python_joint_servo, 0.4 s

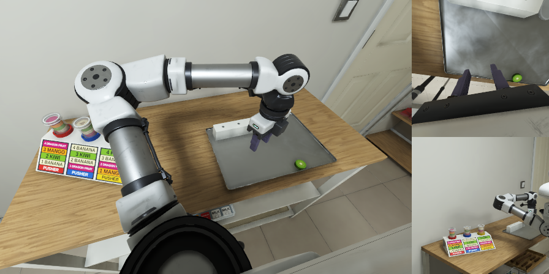R joints -21 109 77 124 67 90 53, 509 -266 113, 1 0 -100, 38 -93 0, 46. Torso joints 567. Base. Head -15 49. Camera 245 -20 505, 64 -17 -75, -26 -97 0
arm.servo_j([-0.369, 1.899, 1.336, 2.156, 1.176, 1.579, 0.928])
arm.gripper.move(0.046)
torso.move(0.567)
base.move(0.000, 0.000, 0.000)
head.move(-0.265, 0.853)

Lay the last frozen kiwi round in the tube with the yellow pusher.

arm.servo_j([-0.071, 1.880, 1.462, 2.032, 1.253, 1.527, 0.954])
